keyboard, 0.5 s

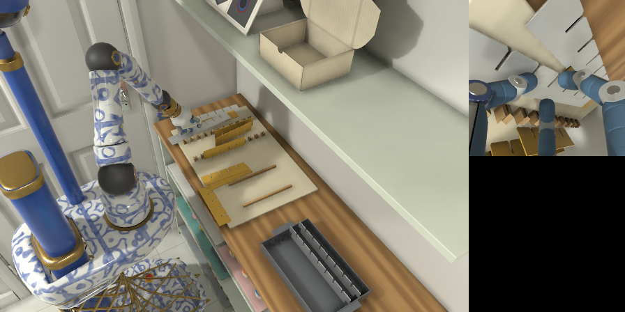R -186 1089 1236, 37 84 40, 59 -54 60, 26, tips 0 -20 145, 19 11 147, -19 11 147. Base. Camera 1126, -1 72 70, 100 1 0

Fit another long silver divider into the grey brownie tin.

> a41 r1 s9 z6 thumb 0 -2 1
